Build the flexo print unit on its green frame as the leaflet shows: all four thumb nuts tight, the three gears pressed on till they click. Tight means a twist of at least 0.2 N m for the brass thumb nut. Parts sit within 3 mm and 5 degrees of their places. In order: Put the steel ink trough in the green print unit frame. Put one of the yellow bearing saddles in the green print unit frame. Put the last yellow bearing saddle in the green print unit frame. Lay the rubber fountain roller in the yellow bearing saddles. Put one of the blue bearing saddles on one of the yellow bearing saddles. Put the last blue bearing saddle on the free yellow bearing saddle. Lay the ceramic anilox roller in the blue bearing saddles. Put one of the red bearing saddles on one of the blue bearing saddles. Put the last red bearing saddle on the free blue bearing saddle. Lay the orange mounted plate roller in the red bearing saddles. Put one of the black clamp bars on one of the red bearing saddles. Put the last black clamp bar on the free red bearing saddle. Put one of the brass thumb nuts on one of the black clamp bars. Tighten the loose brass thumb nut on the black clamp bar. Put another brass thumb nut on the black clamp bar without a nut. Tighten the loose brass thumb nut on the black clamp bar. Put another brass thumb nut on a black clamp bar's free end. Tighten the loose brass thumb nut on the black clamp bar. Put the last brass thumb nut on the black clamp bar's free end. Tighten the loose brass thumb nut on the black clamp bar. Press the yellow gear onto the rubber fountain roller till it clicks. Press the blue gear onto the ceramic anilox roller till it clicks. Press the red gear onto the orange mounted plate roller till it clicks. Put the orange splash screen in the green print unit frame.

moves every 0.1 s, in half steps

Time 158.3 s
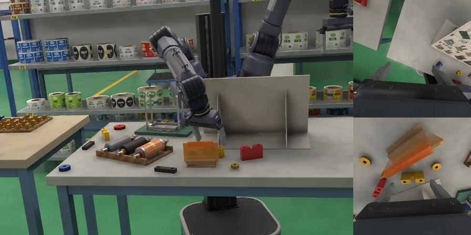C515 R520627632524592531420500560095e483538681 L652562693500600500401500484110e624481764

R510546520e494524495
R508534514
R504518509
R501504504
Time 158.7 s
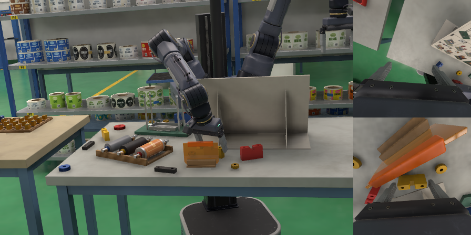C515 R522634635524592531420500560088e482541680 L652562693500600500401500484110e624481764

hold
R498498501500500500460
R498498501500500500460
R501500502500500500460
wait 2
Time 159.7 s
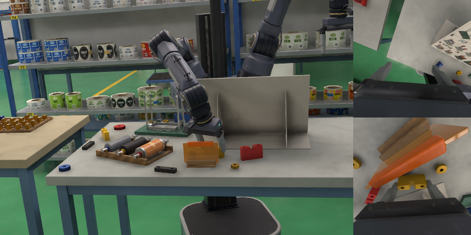C515 R522634635524592531420501560075e482541680 L652562693500600500401500484110e624481764

hold
hold
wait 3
R491474509500494500500
R480452517500486500500
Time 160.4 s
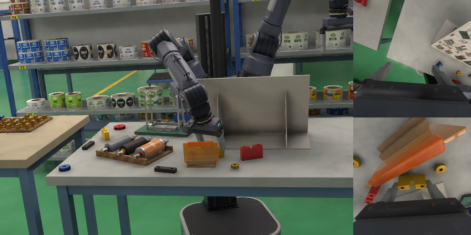C515 R521632635523592532419500559075e481540681 L652562693500600500401500484110e624481764

R456446534500472500500
R433452551500456500500
R417452559500448500500
R412454563501444502500
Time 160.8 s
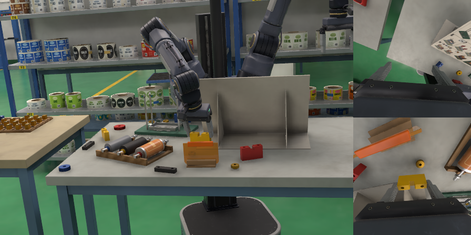C515 R509621644514592536406501534075e474528686 L652562693500600500401500484110e624481764

R409454565501442502500
R414454562503442500500
R420456557503446500500
R433464548500456500500
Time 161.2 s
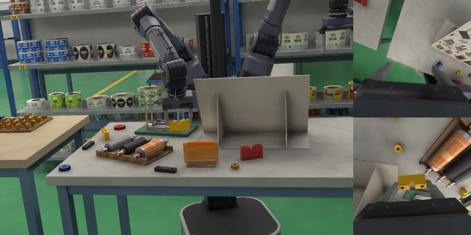C515 R490612657497592539400500492075e466515696 L652562693500600500401500484110e624481764

R450474536500468500500e473472531
R464480526501478502500
R482490513501488502500
R494496505500496500500
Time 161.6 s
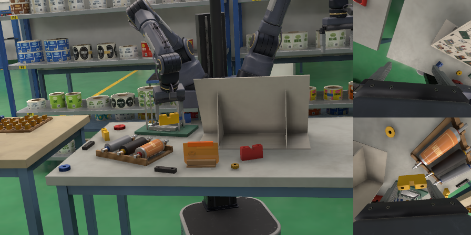C515 R482608663490592538403500474075e462511701 L652562693500600500401500484110e624481763

hold
R501498502
hold
hold
B497499500
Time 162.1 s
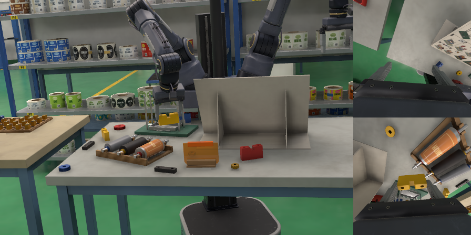C515 R482608663490592538403500474075e462511701 L652562693500600500401500484110e624481763

B487496500
B473492501
B459488501
B450485501
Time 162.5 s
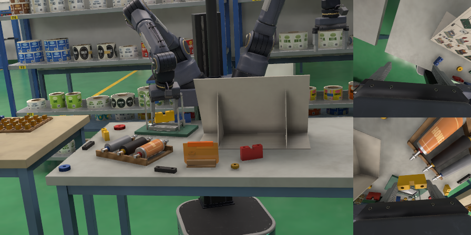C515 R476608675490592538403500474075e457510711 L647562706500600500401500484110e620481774

B445484500
B443484501
B445484501
B454486501
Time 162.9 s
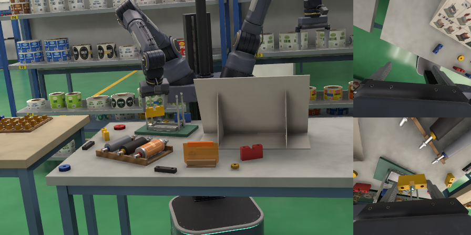C515 R466608698490592538403500474075e447510733 L636562729500600500401500484110e609481796

B464489500
B476493500
hold
hold
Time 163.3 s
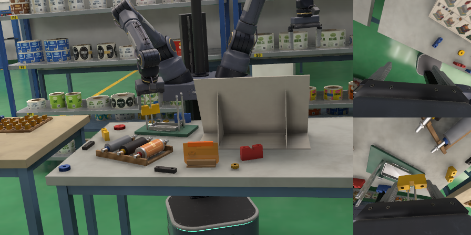C515 R462608705490592538403500474075e442511743 L632562737500600500401500484110e604481806

hold
hold
hold
R519476509500484500500
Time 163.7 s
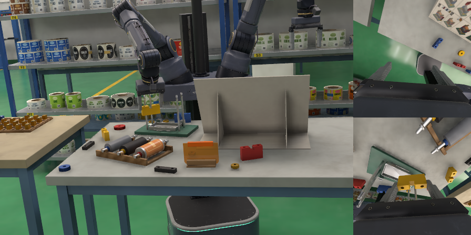C515 R463607705490592538404500473075e442511743 L632562736500600500401500484110e604481806

R545454512500468500500
R568432515500452500500
R580418519500440500500 L501500502
R585418523500436500500
